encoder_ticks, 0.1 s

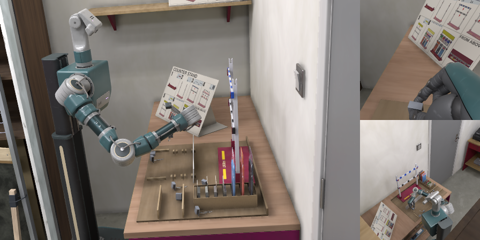R joints 46 17 -44 86 101 -97 -28, 407 63 107, -60 8 -80, -8 98 16, 1, tips 15 36 124, 16 57 125, 7 45 63, -10 42 57, -22 41 52. Torso joints 665. Base. Camera 1059 -1730 903, -30 88 -36, 95 29 -8
2573,2239,1547,3025,3192,943,1732,1,15,36,124,16,57,125,7,45,63,-10,42,57,-22,41,52,665,0,0,2048

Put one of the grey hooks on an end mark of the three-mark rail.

2582,2261,1580,3039,3176,990,1802,0,16,49,120,18,44,121,6,45,63,-10,42,56,-21,41,52,665,0,0,2048
